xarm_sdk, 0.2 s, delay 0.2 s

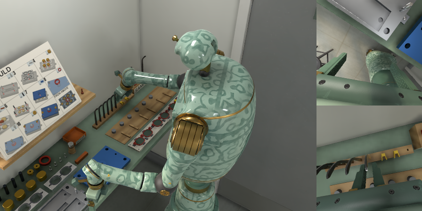R 521 -392 926, 40 -14 -91, -33 -94 0, 17. L 387 263 910, 0 0 -100, 0 -100 0, 110. Base. Camera -93 1138 2321, 18 -73 -66, -97 -26 1
right.set_servo_cartesian([520.7, -392.0, 926.3, -179.9, -24.9, -19.3])
right.set_gripper_position(128)
left.set_servo_cartesian([386.7, 263.1, 910.2, 180.0, 0.1, 0.0])
left.set_gripper_position(850)
base.move(0.0, 0.0, 0.0)

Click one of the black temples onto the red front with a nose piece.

right.set_servo_cartesian([531.2, -397.6, 924.1, -179.9, -25.0, -19.4])
left.set_servo_cartesian([386.5, 263.3, 910.2, 180.0, 0.1, 0.0])
